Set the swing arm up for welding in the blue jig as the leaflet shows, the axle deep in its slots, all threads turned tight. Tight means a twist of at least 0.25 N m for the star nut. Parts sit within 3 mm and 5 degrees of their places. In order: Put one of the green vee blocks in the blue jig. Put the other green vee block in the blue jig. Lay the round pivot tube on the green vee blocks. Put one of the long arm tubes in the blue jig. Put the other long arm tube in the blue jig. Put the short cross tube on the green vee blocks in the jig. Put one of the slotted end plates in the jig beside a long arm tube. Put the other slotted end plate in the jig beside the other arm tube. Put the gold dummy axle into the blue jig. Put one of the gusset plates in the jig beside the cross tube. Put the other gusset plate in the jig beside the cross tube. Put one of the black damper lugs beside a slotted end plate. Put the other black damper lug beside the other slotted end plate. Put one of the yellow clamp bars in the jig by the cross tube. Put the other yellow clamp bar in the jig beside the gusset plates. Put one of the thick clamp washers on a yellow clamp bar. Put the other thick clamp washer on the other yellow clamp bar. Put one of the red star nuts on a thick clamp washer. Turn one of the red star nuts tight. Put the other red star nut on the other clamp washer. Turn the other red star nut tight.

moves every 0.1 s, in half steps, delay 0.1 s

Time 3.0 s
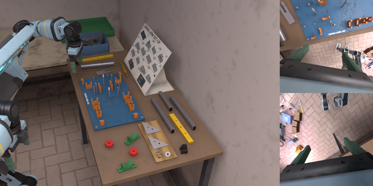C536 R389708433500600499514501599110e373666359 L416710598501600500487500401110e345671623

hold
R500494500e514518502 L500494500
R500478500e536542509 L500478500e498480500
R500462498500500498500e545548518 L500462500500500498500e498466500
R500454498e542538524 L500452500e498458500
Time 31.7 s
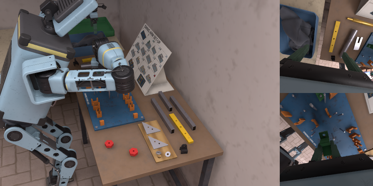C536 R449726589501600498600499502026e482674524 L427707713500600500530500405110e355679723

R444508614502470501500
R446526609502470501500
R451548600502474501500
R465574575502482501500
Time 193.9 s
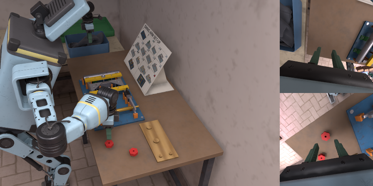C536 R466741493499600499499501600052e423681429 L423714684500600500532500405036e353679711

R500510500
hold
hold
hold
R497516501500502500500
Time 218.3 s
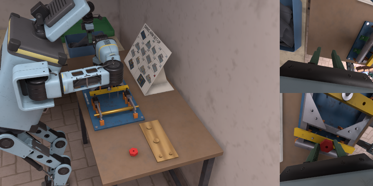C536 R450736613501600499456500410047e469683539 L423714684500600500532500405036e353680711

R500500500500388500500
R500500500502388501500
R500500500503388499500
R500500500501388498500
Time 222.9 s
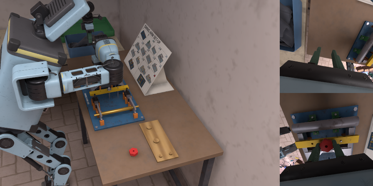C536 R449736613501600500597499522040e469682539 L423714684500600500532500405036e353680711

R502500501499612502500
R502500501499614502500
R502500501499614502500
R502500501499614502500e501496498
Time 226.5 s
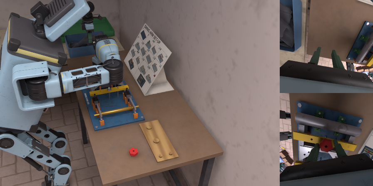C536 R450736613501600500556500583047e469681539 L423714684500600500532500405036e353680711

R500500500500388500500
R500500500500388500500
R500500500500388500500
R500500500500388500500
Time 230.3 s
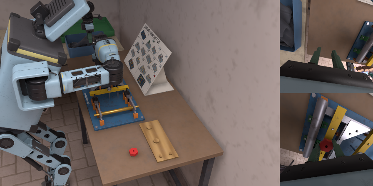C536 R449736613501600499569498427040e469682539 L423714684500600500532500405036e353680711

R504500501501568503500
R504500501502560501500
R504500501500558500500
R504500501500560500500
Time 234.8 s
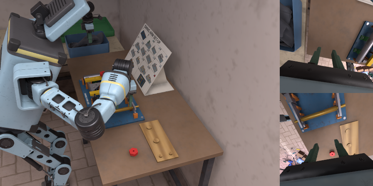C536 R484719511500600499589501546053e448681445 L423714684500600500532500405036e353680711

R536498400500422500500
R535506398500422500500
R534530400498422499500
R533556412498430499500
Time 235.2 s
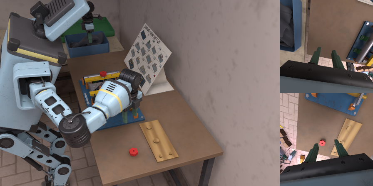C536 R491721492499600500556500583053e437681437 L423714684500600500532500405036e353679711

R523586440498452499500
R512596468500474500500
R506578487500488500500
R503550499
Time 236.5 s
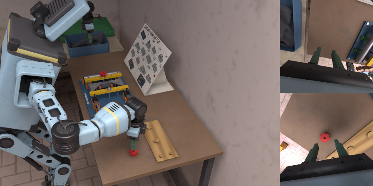C536 R494746480499600499527501596053e433684434 L423714684500600500532500405036e353679711

R493558496
R494550498
R498532499
R500514500
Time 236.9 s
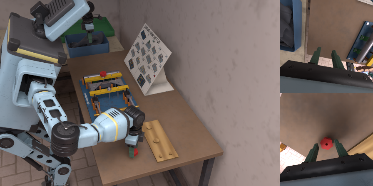C536 R493756479499600499527501596053e433686434 L423714684500600500532500405036e353679711

R500504500
R500500500
R500500500498500499460
R500500500498500499460
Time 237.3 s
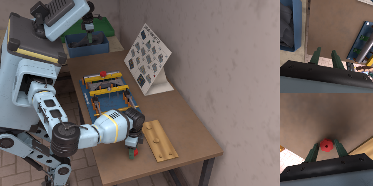C536 R493757479499600499527502596043e433686434 L423714684500600500532500405036e353679711

R500500500500500500460
R500500500500500500490
R500500500500500500490
R500500500500500500490
hold
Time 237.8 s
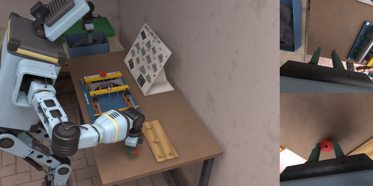C536 R493757479499600499527502596040e433686434 L423714684500600500532500405036e353679711

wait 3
R500484500
R500464500
R499432504501498498500
R496406513500494500500
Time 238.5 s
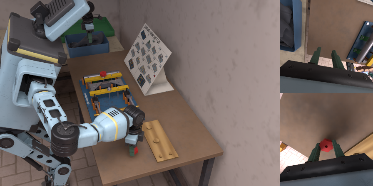C536 R493746480500600499526501597040e432684434 L423714684500600500532500405036e353679711

R487394534500484500500
R479398558500472500500
R470420587499458502500e539490521
R463448608499448502500
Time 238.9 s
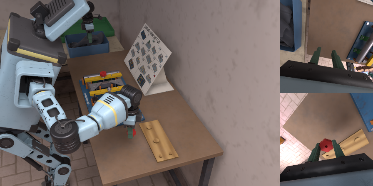C536 R488727495500600499502501600040e436682436 L423714684500600500532500405036e353680711

R460474619500444500500
R456492624502442501500
R458500625502440501500
R457502627500440500500e577506580
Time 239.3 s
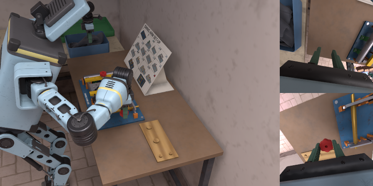C536 R479725521500600499459501591040e451683448 L423714684500600500532500405036e353680711

R457502627500442500500e577502594
R455500626500440500500e573504601
R456500624502440501500e564506613
R456500624502442501500e556504619
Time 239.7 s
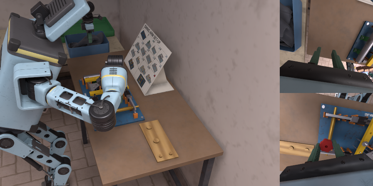C536 R471725545501600499427501568040e467684470 L423714684500600500532500405036e354680711

R458502625502442501500
R458504623502442501500
R459508615500446500500
R464514600501452498500
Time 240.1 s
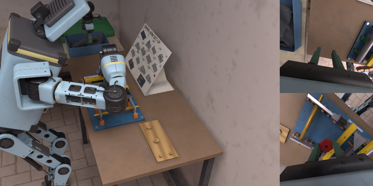C536 R462726571500600499405501532040e475685497 L423714684500600500532500405036e353680711

R477524564503468499500
R491530529502486501500
R499522508
R499510502
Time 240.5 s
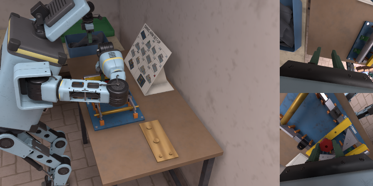C536 R459731580501600500402501518040e475688506 L423714684500600500532500405036e353680711

R500504500
hold
hold
hold
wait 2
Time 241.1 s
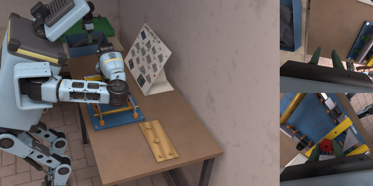C536 R459732580501600500402501518040e475688506 L423714684500600500532500405036e353680711

R504500499
R508502501
R506506500
R502508501
R500510500
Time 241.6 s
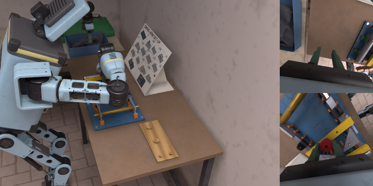C536 R460733580501600500402501518040e475689506 L423714684500600500532500405036e353680711

R500510500
R500510500
R500508500
hold
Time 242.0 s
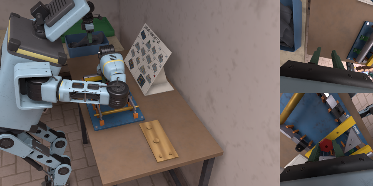C536 R460735581501600500402501518040e475690506 L423714684500600500532500405036e353680711

R501502498
hold
hold
R500500500
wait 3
R501500498500542500500
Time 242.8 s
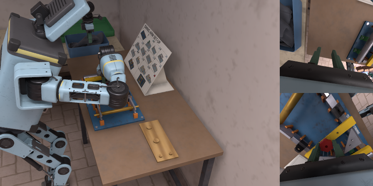C536 R460735581501600500402501518040e475690506 L423714684500600500532500405036e353680711

R501502498500586500500
R501502498500604500500
R501502498500606500500
R501502498499606502500
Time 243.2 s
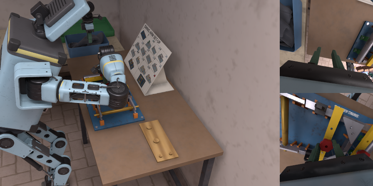C536 R460735581501600499436501577040e475692506 L423714684500600500532500405036e353680711

R501502498499604502500e501492496
R501502498502604501500e502478492
R501502498502606501500
R501502498502606501500
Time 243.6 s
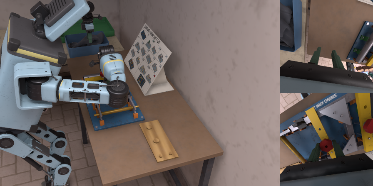C536 R460735581501600499508501600040e475689506 L423714684500600500532500405036e353680711

R501502498502606501500
R501502498502606501500
R501502498502606501500
R501502498502606501500
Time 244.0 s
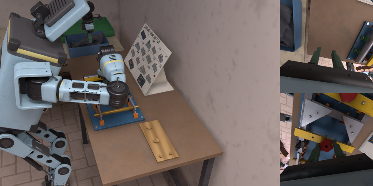C536 R460735581501600499576500565040e475691506 L423714684500600500532500405036e353680711

R501502498502606501500
R503502499502606501500e499502496
R503502499500606500500
R501502498500606500500e501498498
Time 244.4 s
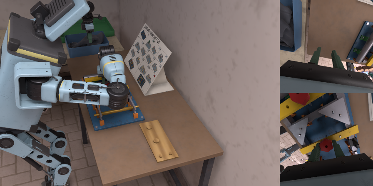C536 R460735581501600499598499482040e475692506 L422714684500600500532500405036e353679711

R501502498500606500500e504482495
R501502498500606500500
R501502498500606500500
R501502498500606500500
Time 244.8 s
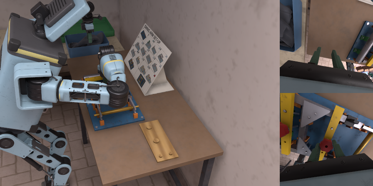C536 R460735581501600499565499424040e475690506 L423714684500600500532500405036e353680711

R501502498500606500500
R501502498502604501500e499502496
R501502498502606501500
R501502498502606501500
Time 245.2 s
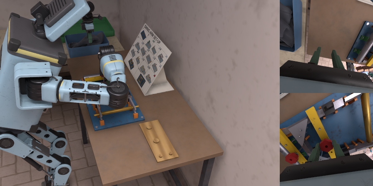C536 R460735581501600499492499400040e475691506 L423714684500600500532500405036e353680711

R501502498502606501500
R501502498502606501500
R501502498502598501510
R501502498502562501507
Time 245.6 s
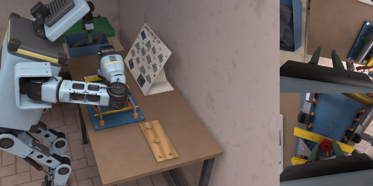C536 R460735580501600499422500438050e475693506 L423714684500600500532500405036e353680711

hold
hold
R500500500500500500500
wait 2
R500500500500454500500
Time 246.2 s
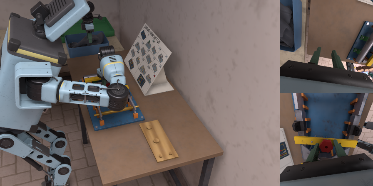C536 R460735580501600499419500441047e475693506 L423714684500600500532500405036e353680711

R500500500500408500500
R500500500501390498500e502484501
R500500500501388498500
R499498502500388500500
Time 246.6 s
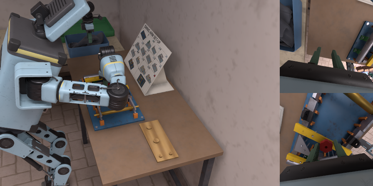C536 R460735580501600500470500405047e475691506 L423714684500600500532500405036e353680711

R500500500498388499500
R502500501501388498500
R500500500500388500500
R500500500500388500500
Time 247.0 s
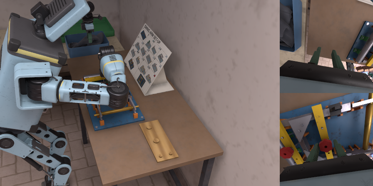C536 R460735580501600499559499420047e475690506 L423714684500600500532500405036e353680711

R499500502500388500500e501490498
R500500500501388498500
R500500500501388498500
R500502500500388500500
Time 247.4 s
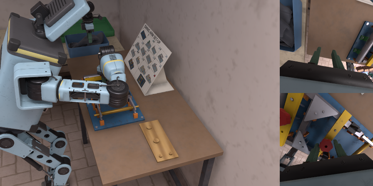C536 R460735580501600500598499480047e475689505 L423714684500600500532500405036e353680711

R500500500500390500500
R500500500498388499500
R500498500498388499500
R500498500500388500500e501490496
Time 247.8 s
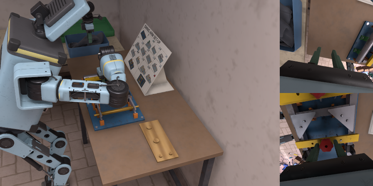C536 R460735580501600499581500559047e475688506 L423714684500600500532500405036e353680711

R500500500500388500500
R500500500500388500500
R500502500500388500500
R500500500500388500500
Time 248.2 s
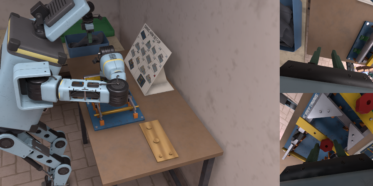C536 R460735580501600499511501599047e475687505 L423714684500600500532500405036e353680711

R500500500500388500500
R500500500501388498500e501490498
R500500500501390498500
R500500500498388499500
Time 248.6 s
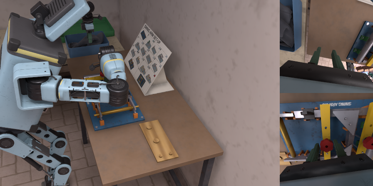C536 R460735580501600500434501575047e475685505 L423714684500600500532500405036e353680711

R500500500498396499500
R500500500500434500500
hold
R500500500500496500500
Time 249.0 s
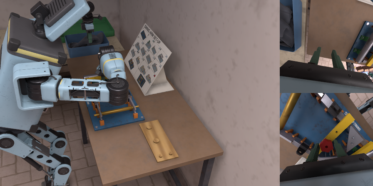C536 R460735580501600499403501525047e475685505 L423714684500600500532500405036e353680711

R500500500500500500484
hold
hold
hold
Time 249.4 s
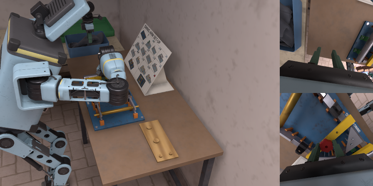C536 R460735580501600499403501525040e475685505 L423714684500600500532500405036e353680711

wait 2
R500500500500546500500
R500500500500592500500
R502500501500610500500
R502500501500612500500e501498498
